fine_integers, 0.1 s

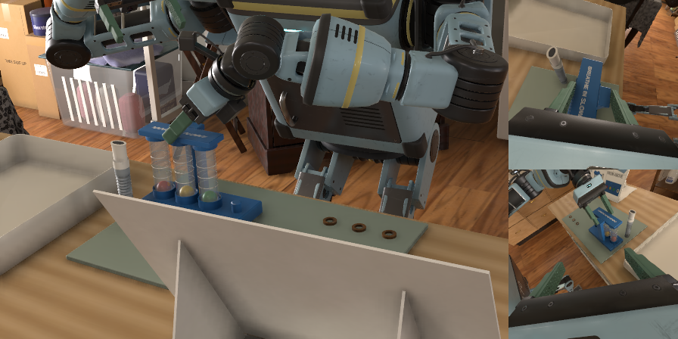R 362 -213 258, 41 69 -60, 85 -52 -2, 110. L 524 -46 155, -3 -71 -70, -100 4 0, 63. Camera 1549 677 657, -78 -46 -42, -48 88 -6
36184,-21278,25831,-21572,-11950,-10592,11000,52424,-4606,15467,17125,-17828,7165,6285

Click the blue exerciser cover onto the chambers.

36287,-21286,25819,-21573,-11947,-10584,11000,52429,-4623,15277,17190,-17890,7023,5298
